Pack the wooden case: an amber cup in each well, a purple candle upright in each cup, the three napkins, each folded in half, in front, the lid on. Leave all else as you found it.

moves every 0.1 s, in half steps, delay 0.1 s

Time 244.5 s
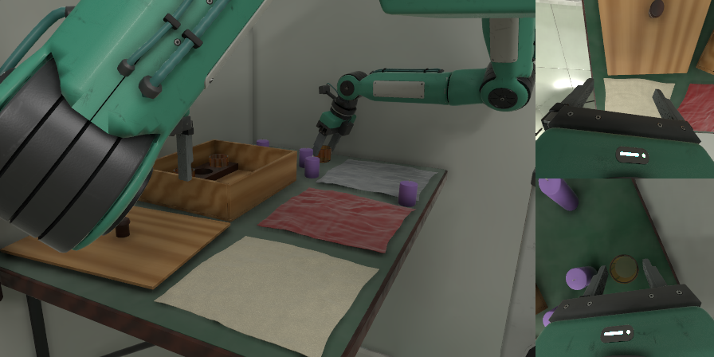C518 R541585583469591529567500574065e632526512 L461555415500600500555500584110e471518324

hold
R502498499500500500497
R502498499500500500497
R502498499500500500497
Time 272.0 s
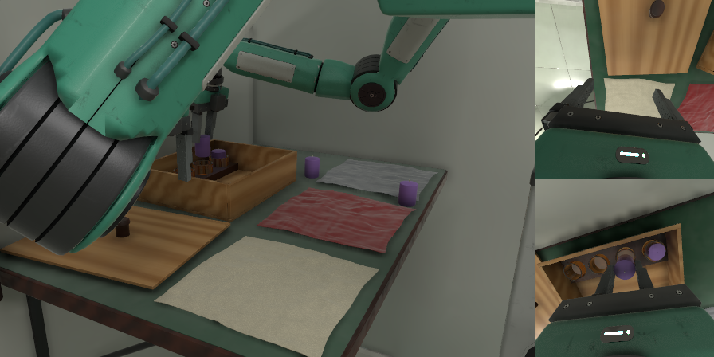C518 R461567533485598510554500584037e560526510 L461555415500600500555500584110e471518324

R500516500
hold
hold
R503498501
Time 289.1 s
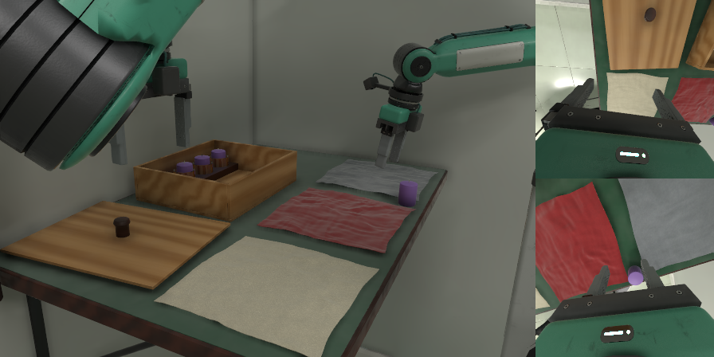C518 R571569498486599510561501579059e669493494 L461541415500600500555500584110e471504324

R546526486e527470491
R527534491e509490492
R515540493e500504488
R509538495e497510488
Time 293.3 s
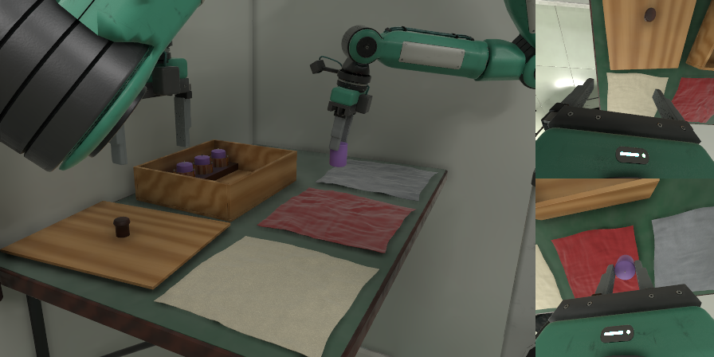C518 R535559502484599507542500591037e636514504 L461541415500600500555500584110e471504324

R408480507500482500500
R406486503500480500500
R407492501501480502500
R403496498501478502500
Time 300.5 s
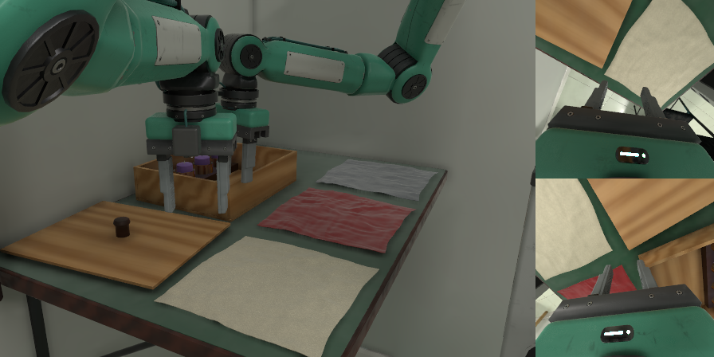C518 R491565455497600498423499564046e572521502 L478559401500600500599500490056e470493310

R547500450502482496500 L522516486500532500495
R545502451503482498500 L521516488500532500500
R545504451503482498500 L522518486500532500497
R541512456501484497500 L524524485500526500500
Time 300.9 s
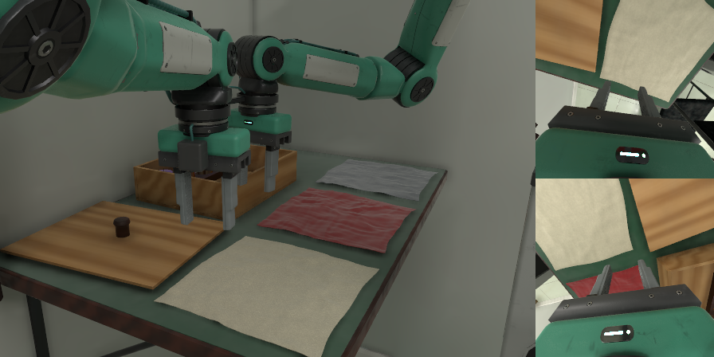C518 R500566444498600499415499553049e574523499 L482563398500600500594500466048e469492308

R540520457501488497500 L524530485500520500500
R536532464 L525538483500512500500
R532542469500498500500 L527542483
R530546472 L528544485
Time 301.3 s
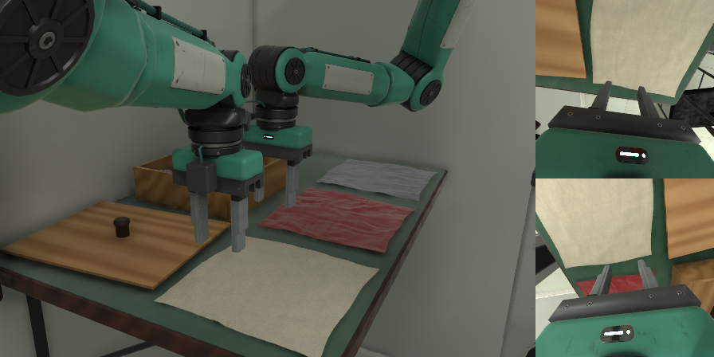C518 R508571435500600500411500546049e578524496 L487570395500600500589500454048e472493307

R530546472 L527546483
R527542474 L526544484
R525538475 L524538485
R517528482 L515526491
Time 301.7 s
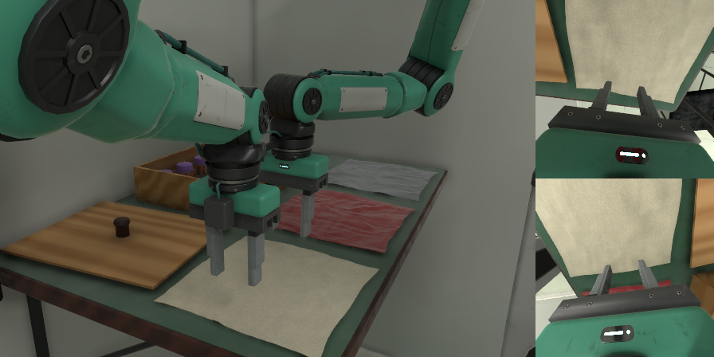C518 R514581429500600500411500546049e582526492 L493580391500600500589500454048e476496306

R513518490 L510516494
L506506499
R504500500 L504500500
hold
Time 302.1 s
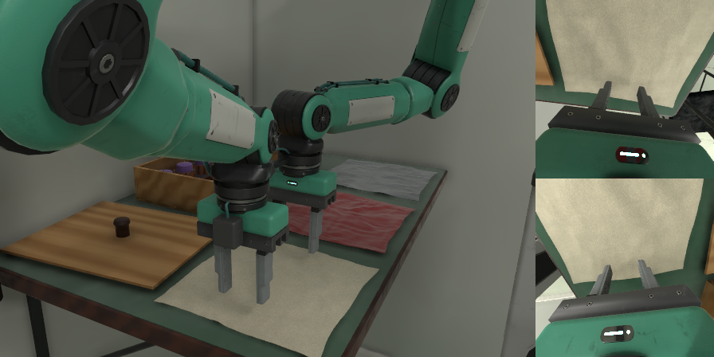C518 R516585427500600500411500546049e583527491 L494584390500600500589500454048e477496306

hold
R501502502 L501502502
R501506502 L501506502
R501512502 L501512502
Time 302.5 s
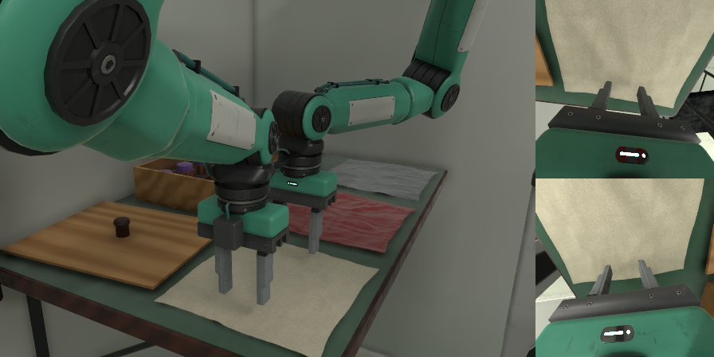C518 R516585427500600500411500546049e583527491 L494584390500600500589500454048e477497306

R502516499 L503516501
R502516499 L503518501
R503516501 L502518499501502502500
R503514501 L502514499
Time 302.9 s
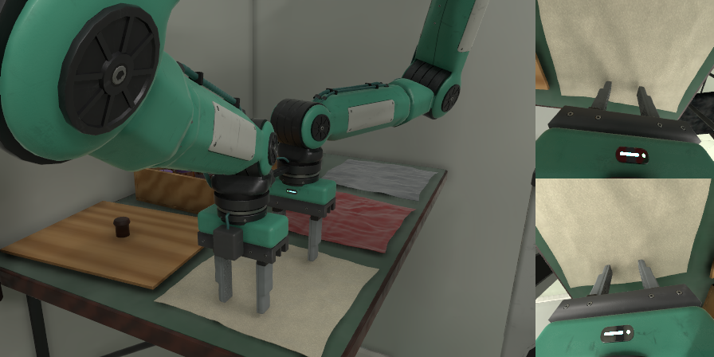C518 R515589427500600500411500546049e583527491 L494588390500600500589500453048e478498307

R503508501 L503510501
R502502499
hold
hold
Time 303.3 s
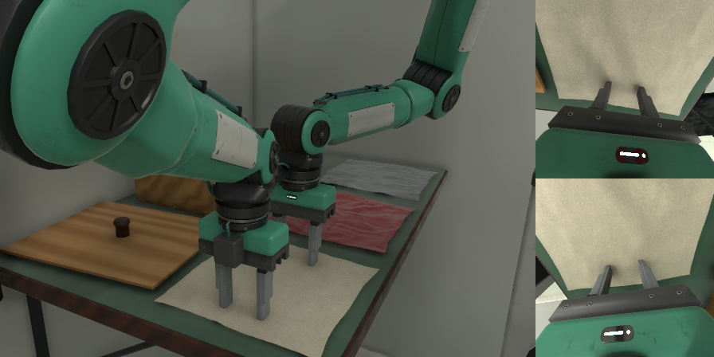C518 R515590427500600500411500546049e583527490 L494590390500600500588500453048e478498307

hold
R503500501
L502500499
R503502501 L502502499500498500500
R501502502502500499500
hold
R503500501501500502497 L502502499499500498500
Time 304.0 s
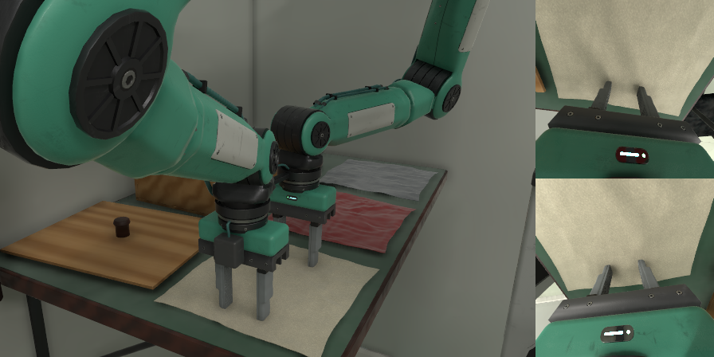C518 R516591427501600500411500546049e583527490 L494590390500600501589501454048e478498307

R501500502501500502496
hold
R501500502500500500503
hold
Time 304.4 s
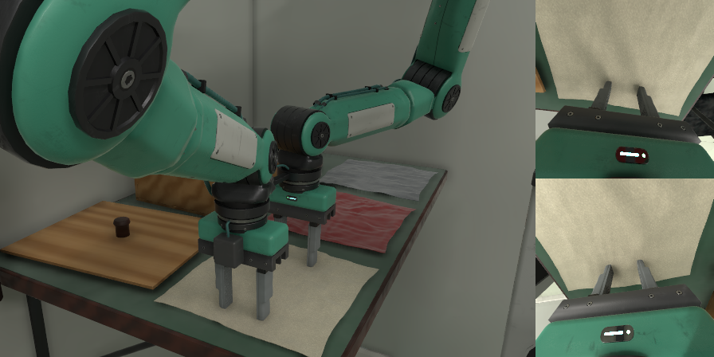C518 R516591427500600501411500546045e583527490 L494590390500600500589500454048e478498307

hold
hold
R503500501500500500493 L502504499500500500495
hold
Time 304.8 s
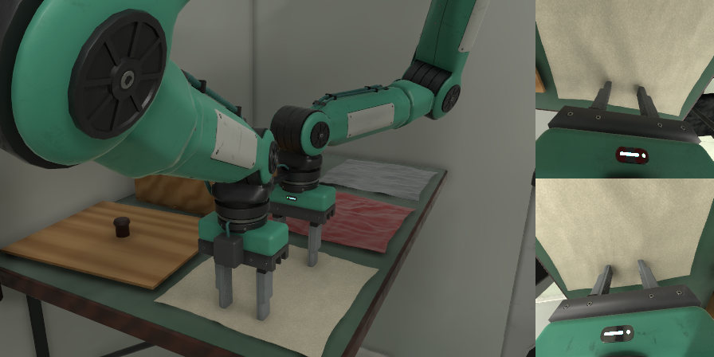C518 R516591427500600500411500546042e583527490 L494590391500600501589501454044e478498307

hold
hold
R501500502501500502495 L503502498499500498492
hold
hold
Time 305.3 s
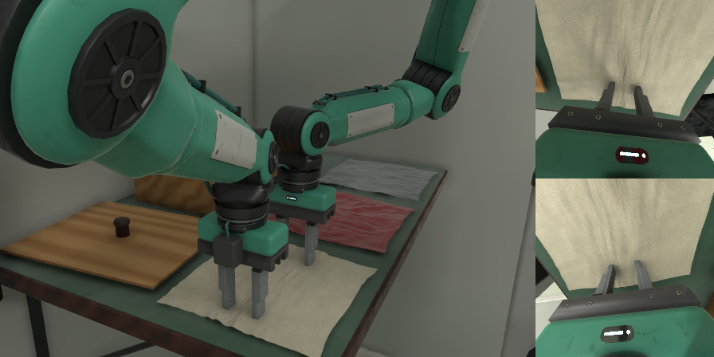C518 R516591427500600501411500546037e583527490 L494590391500600501589500454036e478498307

hold
R501500502500500500497 L504502500497500499496
hold
R501500502500500500497
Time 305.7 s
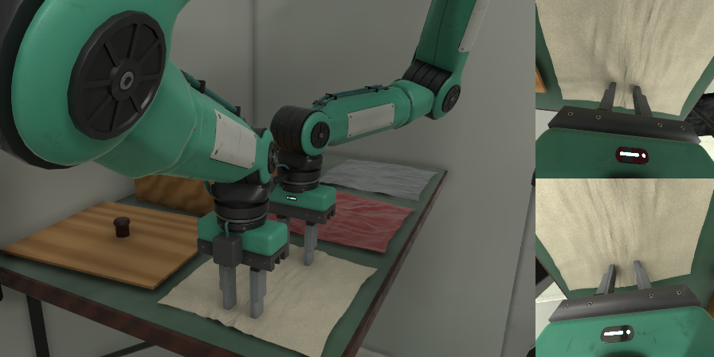C518 R516591427501600500411500546034e583527490 L494590391500600500589500454032e478499307

hold
R502500499
hold
R503500501501500502496 L504502500500500500495
hold
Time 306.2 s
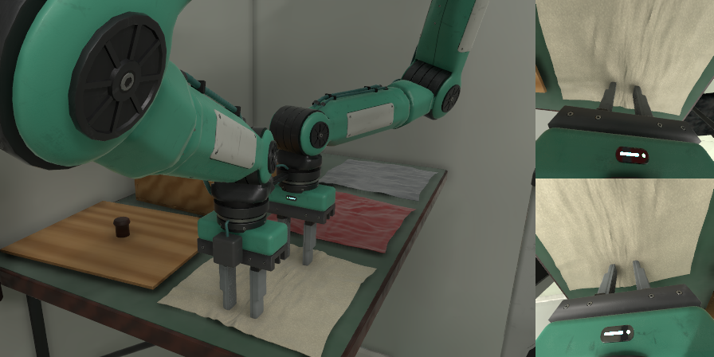C518 R516591427500600501411500546027e583527490 L494590391500600500589500454028e478499307

hold
hold
R503500501500500500496 L504502500499500498494
hold
hold
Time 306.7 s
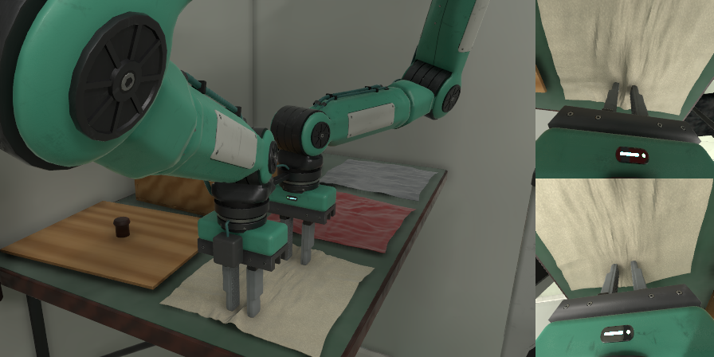C518 R516591427500600501411500546023e583527490 L494590391500600500589500454022e478499307

hold
R500500500500500500493 L503502498500500500495
hold
hold
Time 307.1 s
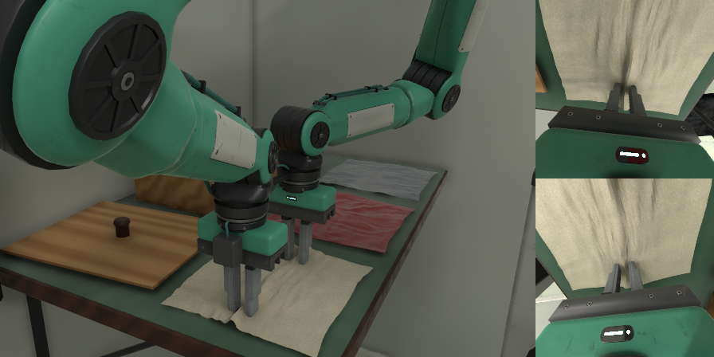C518 R516591427501600501411500546016e583527490 L494590391500600500589501454017e478498307

hold
R503500501501500502496 L504502500499500498495
hold
hold
hold
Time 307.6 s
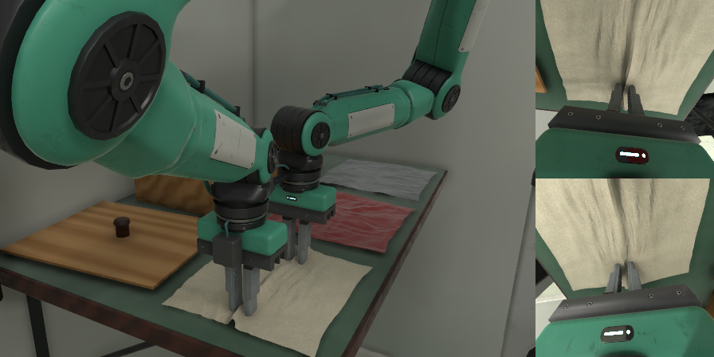C518 R516591427500600501411500546012e583527490 L494590391500600500589500454012e478498307

R503500501500500500494 L503502498500500500494
R503500501500500500494 L503502498500500500494
R501500502500500500495 L503502498500500500495
hold
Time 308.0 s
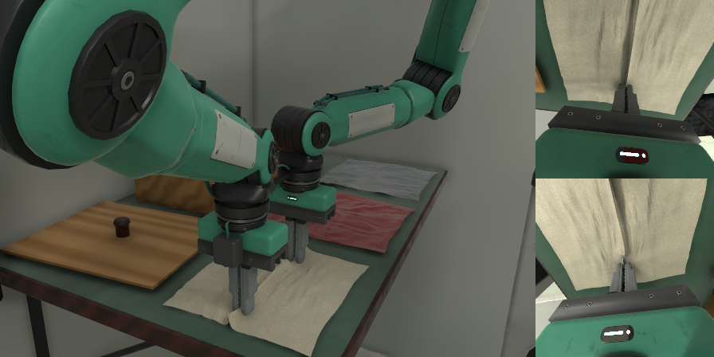C518 R516591427500600501411500546002e583527490 L494590391500600500589500454002e478498307

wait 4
R503496501 L502498499
R503490501 L502492499
R503480501 L502482499
R502472499498500501500 L502472499
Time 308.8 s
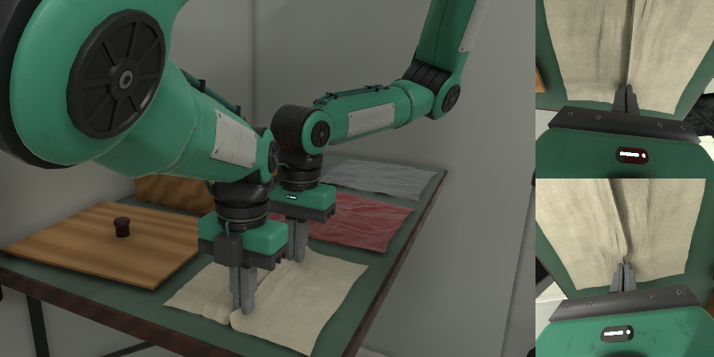C518 R516589427500600501411500546002e583527490 L494589390500600500589500454002e478498306

R503466501 L502466499
R503462501 L502464499497500499500
R503460501 L503460501
R503458501 L502458499
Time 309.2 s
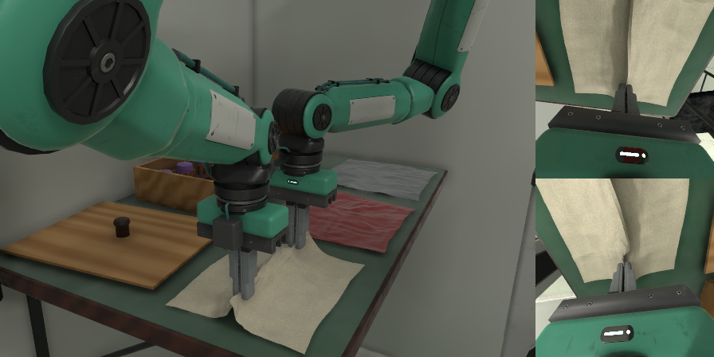C518 R516582427500600500411500546002e583526491 L494582390501600500589499454002e476495305

R503454501 L502454499
R503452501 L502452499
R503452501 L503450501
R503452501 L501452502
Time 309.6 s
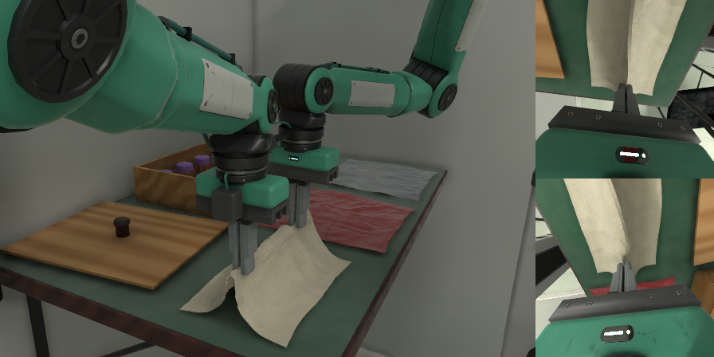C518 R516572427500600500411500546002e581526492 L494572390501600500589499454002e474492303

R502452503 L500452504
R501454509 L500454507
R499458514 L496458512
R497462518 L496462516
